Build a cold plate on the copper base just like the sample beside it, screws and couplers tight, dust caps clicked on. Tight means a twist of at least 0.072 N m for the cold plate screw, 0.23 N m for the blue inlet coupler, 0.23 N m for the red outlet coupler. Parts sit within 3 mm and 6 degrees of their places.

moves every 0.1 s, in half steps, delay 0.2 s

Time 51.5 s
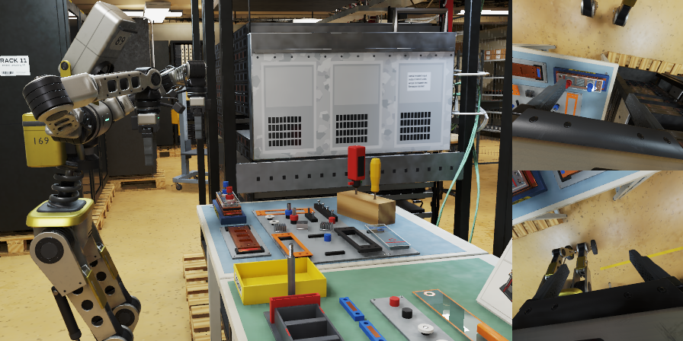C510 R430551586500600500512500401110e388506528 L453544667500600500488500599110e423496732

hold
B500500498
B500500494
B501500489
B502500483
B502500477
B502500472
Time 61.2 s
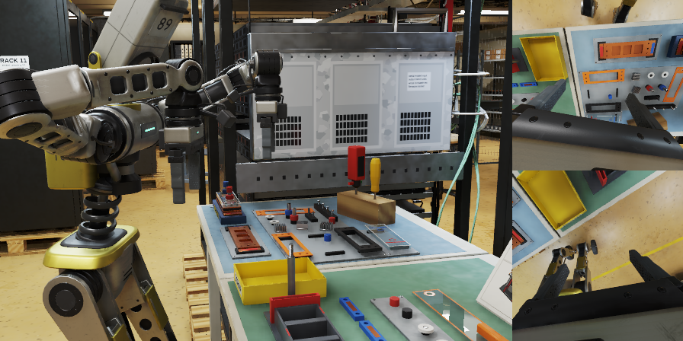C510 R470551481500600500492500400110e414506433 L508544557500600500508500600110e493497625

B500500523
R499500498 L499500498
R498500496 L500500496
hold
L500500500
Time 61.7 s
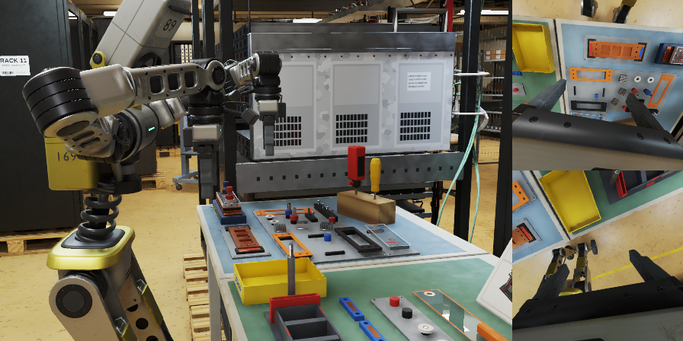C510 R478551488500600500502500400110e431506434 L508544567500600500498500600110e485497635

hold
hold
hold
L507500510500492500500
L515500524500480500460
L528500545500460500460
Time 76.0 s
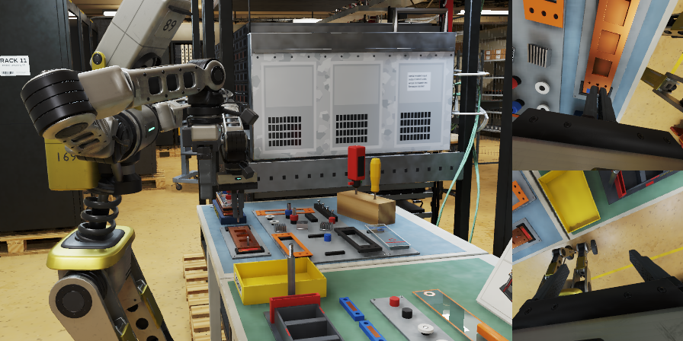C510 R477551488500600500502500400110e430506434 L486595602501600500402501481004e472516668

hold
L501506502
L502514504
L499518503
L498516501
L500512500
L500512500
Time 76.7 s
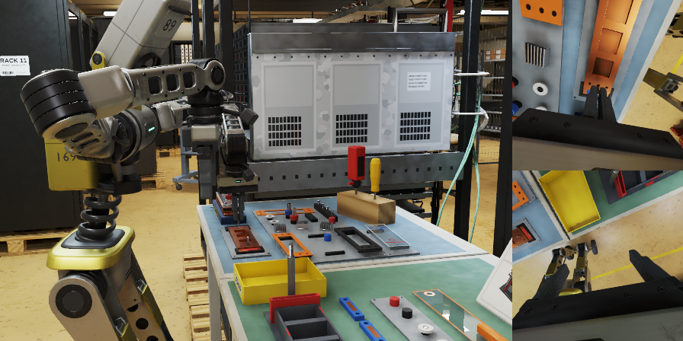C510 R477551488500600500502500400110e430506434 L487598602500600500402500481004e472518668

L500512500
L500510500
L500506500
L500504500
hold
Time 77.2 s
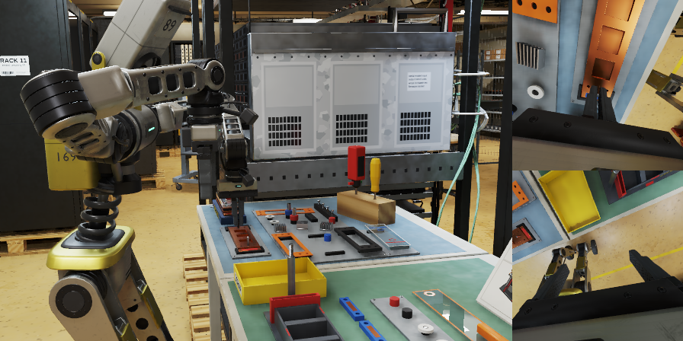C510 R477551488500600500502500400110e430506434 L486601602501600500402501481004e473519668

hold
L501502502499500503514
L501502502499500503513
L500500500
hold
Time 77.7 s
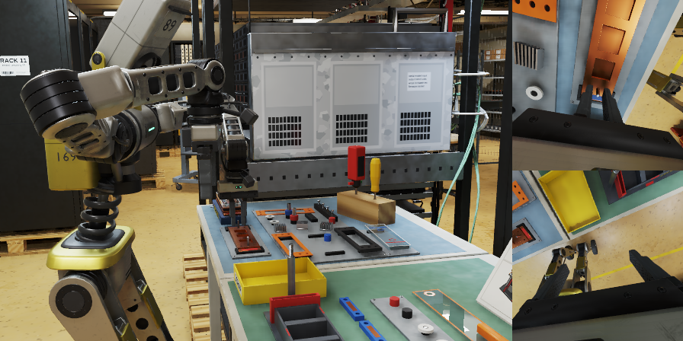C510 R477551488500600500502500400110e430506434 L487602602499600500402499481018e472520668

L500490500
L502474499
L511458500499492498500
L529446501500478500500e494468501
L558454503500454500529e502472490
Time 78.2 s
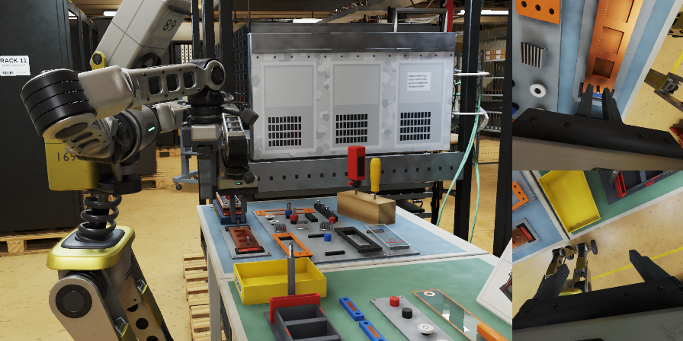C510 R477551488500600500502500400110e430506434 L487598602500600500402500480017e472519668

L592474506500428500500e516486478
L614490507501410502500
L623498508500404500500
L621508507502406499500
L614520507502412499500
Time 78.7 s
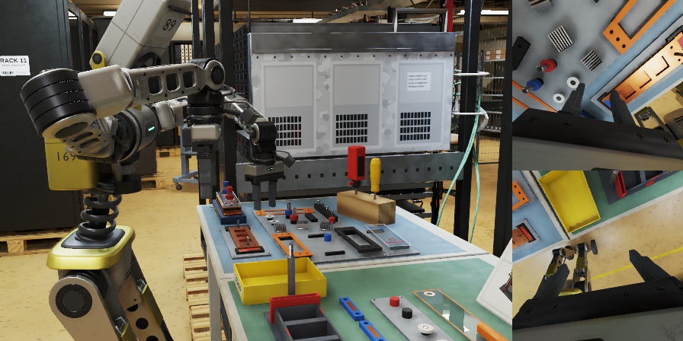C510 R477551488500600500502500400110e430506434 L509590604499600500431499427046e474514665

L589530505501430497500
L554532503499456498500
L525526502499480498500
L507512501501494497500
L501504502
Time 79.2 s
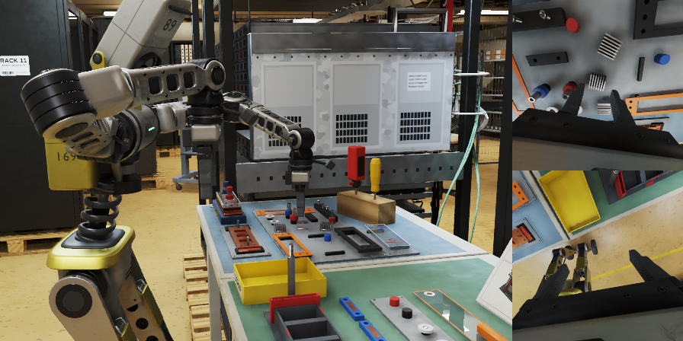C510 R477551488500600500502500400110e430506434 L533596605499600499488499401046e483519654

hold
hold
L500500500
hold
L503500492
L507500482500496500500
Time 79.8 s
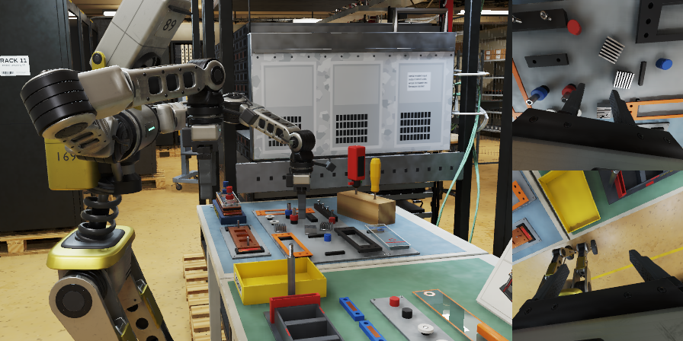C510 R477551488500600500502500400110e430506434 L533597605500600500489500401046e484520653

L513500468500494500500
L516498456500492500500
L518498455500492500500
L515500465500494500500
L510500478500496500500
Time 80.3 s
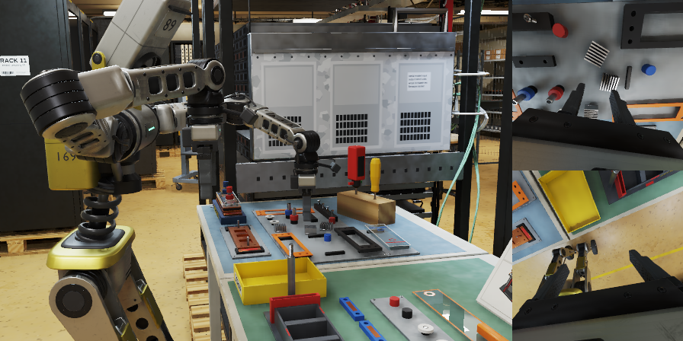C510 R477551488500600500502500400110e430506434 L536596597500600500494500400046e487520647

L504500489
hold
hold
L501508502
L501518502e501504497
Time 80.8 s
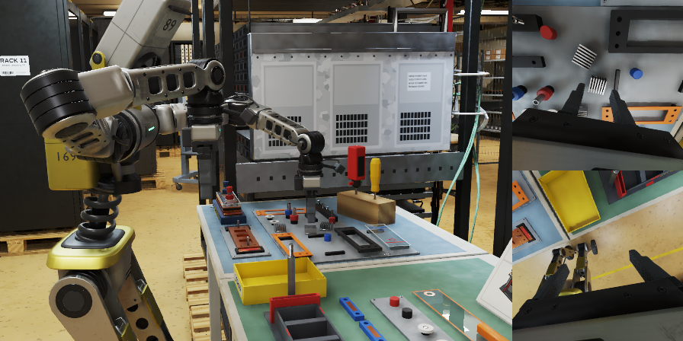C510 R477551488500600500502500400110e430506434 L538596593500600500496500400046e489521642

L500524500e502506495
L499522498e501510497
L500520500e501508497
L500516500
L500510500
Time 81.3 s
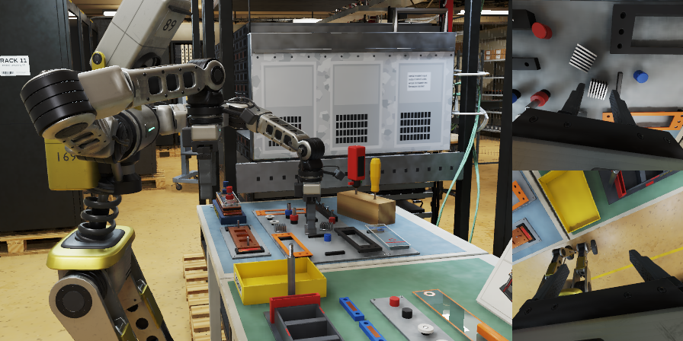C510 R477551488500600500502500400110e430506434 L538602593500600500496500400046e489523641

L500506500
hold
L500500500500500500460
L500500500500498500460
L500500500500498500468
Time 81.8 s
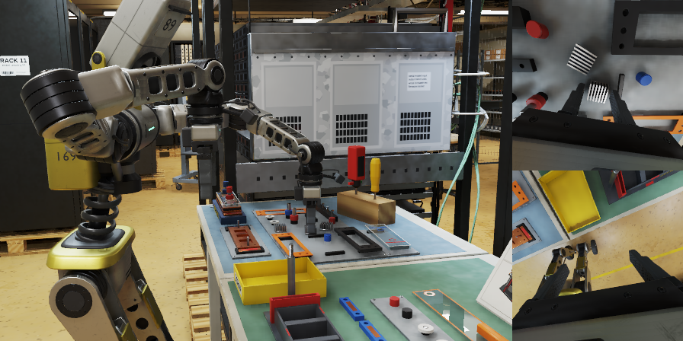C510 R477551488500600500502500400110e430506434 L538604593500600500496500400045e489524641

hold
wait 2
L500484500
L500470500
L500466500500502500500
L495470498500504500500
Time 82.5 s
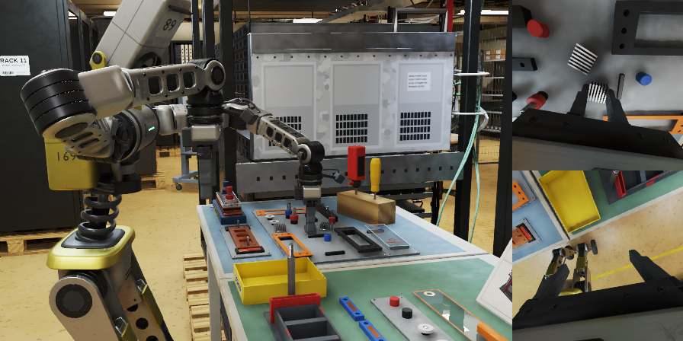C510 R477551488500600500502500400110e430506434 L538602593500600500497500400031e489523641

L478480490498518501500
L456492478500538500500
L428500464500564500500
L402500451500584500500
L391500445500592500500
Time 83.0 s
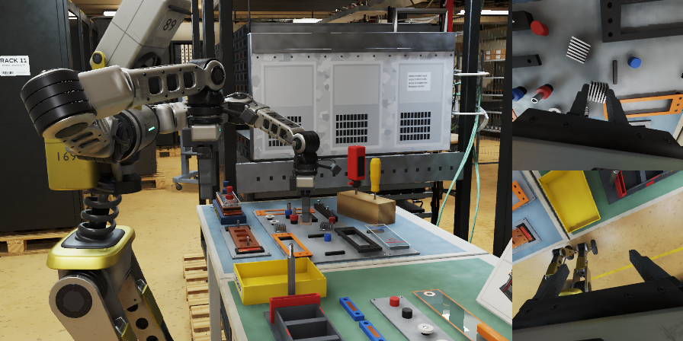C510 R477551488500600500502500400110e430506434 L533596591500600500482500402031e488519643

L389500445500594500500
L392500446499592503500e505488482
L401498451499584503500
L426500464501564502500
L456500478500540500500
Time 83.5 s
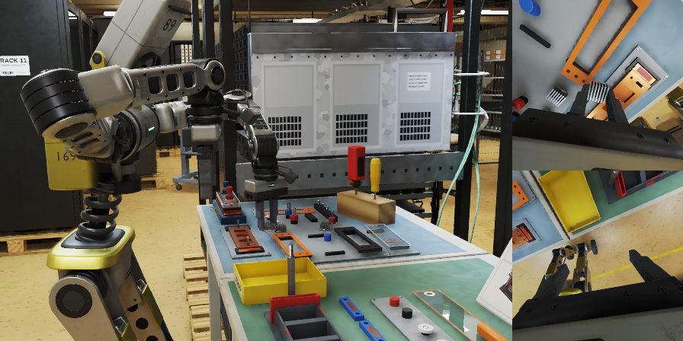C510 R477551488500600500502500400110e430506434 L501596575500600500410500457031e488516641

L478500490500518500500
hold
hold
hold
hold
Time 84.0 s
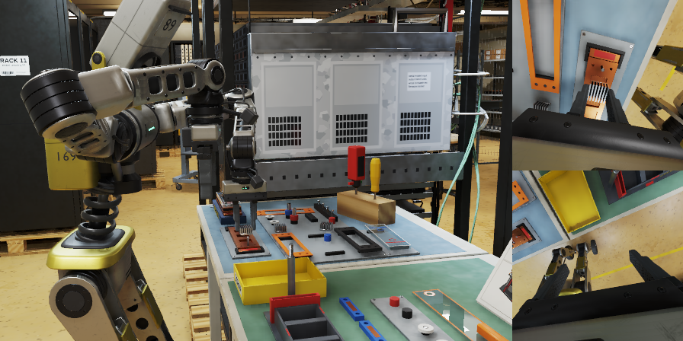C510 R477551488500600500502500400110e430506434 L492596571500600500402500482031e489516639

L500510500
L499518498
L499520498
L500520500
L500516500
L500512500
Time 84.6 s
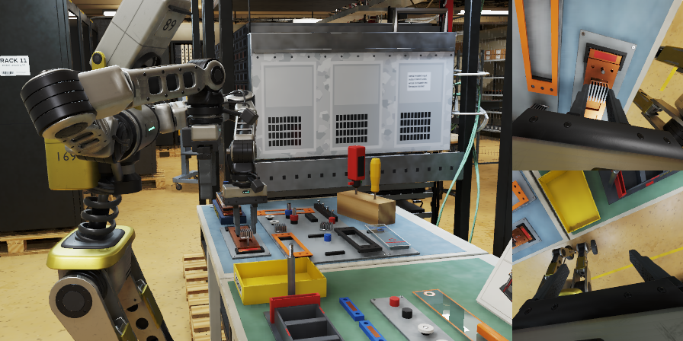C510 R477551488500600500502500400110e430506434 L492599571500600500402500481031e490518638

L500510500
L500510500
L500506500
L500504500
hold
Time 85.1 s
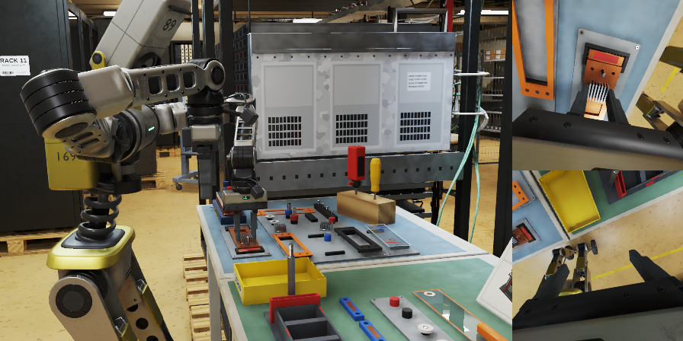C510 R477551488500600500502500400110e430506434 L492603571500600500402500481031e490520637

hold
L500500500
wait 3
L500500500500500500514
L500500500500500500510
hold
hold
